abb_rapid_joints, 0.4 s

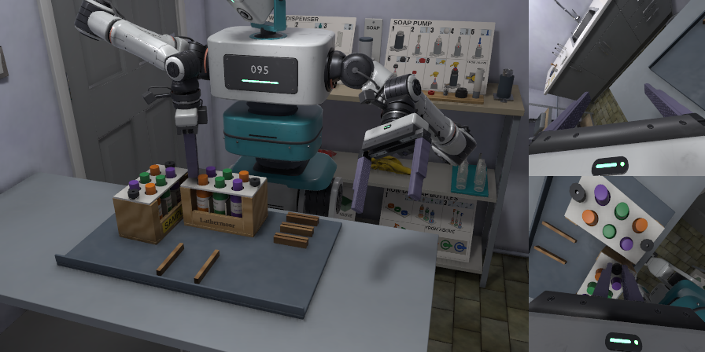R joints 125 30 -114 116 -64 73 142, 372 -103 983, 0 1 -100, -92 -39 0, 23. L joints 18 57 8 129 -132 83 -12, 526 374 1054, 82 0 -57, -37 -76 -53, 128. Torso joints 341. Base. Camera 1412 439 1541, -85 -29 -45, -31 95 -2
T_ROB_R: MoveAbsJ [125.1,30.0,-114.3,115.7,-64.2,73.2,142.5], vmax, fine, tool0;
T_ROB_R: g_MoveTo 22.8;
T_ROB_L: MoveAbsJ [17.9,56.7,7.6,129.1,-131.8,83.1,-11.8], vmax, fine, tool0;
T_ROB_L: g_MoveTo 128.0;
Set_torso [341.1];
Set_base [0.0,0.0,0.0];

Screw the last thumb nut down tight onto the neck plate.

T_ROB_R: MoveAbsJ [125.7,29.8,-115.1,115.3,-63.4,72.7,146.8], vmax, fine, tool0;
T_ROB_R: g_MoveTo 37.8;
T_ROB_L: MoveAbsJ [17.8,56.6,7.6,129.1,-131.8,83.1,-11.9], vmax, fine, tool0;
Set_base [-0.1,0.0,0.0];
